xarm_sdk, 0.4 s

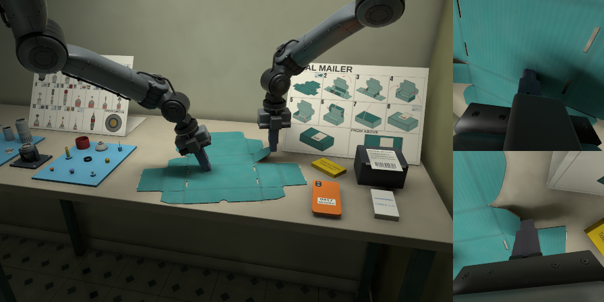R 336 -279 47, 0 -1 -100, -3 -100 1, 0. L 290 -68 15, -1 -37 -93, 3 93 -37, 0. Base. Camera -628 -66 543, 89 -6 -46, -8 -100 -2
right.set_servo_cartesian([336.1, -279.0, 47.1, 179.3, 0.0, -1.6])
right.set_gripper_position(0)
left.set_servo_cartesian([290.2, -68.4, 15.4, -158.0, 0.0, 178.4])
left.set_gripper_position(0)
base.move(0.0, 0.0, 0.0)

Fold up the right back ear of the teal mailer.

right.set_servo_cartesian([337.1, -229.2, 69.8, 180.0, -0.1, -1.5])
left.set_servo_cartesian([289.9, -67.7, 9.7, -158.0, 0.2, 178.6])
left.set_gripper_position(1)
